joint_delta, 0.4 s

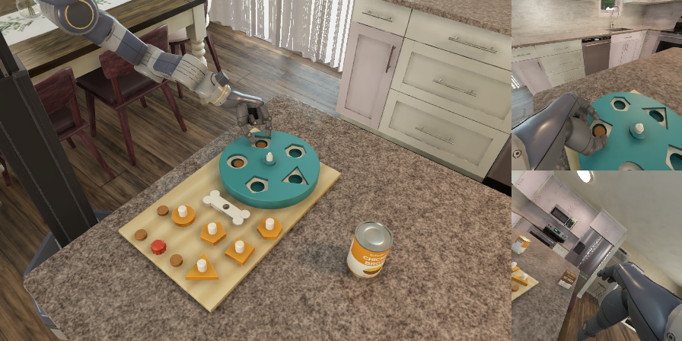R joints -55 19 48 134 4 -69 -16, 484 -101 238, 65 17 -74, 72 19 67, 96, tips 15 -12 123, 21 106 124, 4 106 125, -13 107 122, -28 104 102. L joints 95 40 -83 109 5 -77 100, 458 482 67, 57 -3 -82, -5 -100 0, 19, tips 16 -24 125, 15 -71 125, 7 -44 67, -10 -42 60, -22 -41 54. Torso joints 601. Base. Camera 1063 -6 720, -55 43 -71, 62 79 0

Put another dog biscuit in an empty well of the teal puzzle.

R499496501499502504502500 L426480484561440396562501t500501500i500500500m500501506r500502504l500500502 T501 B500500500
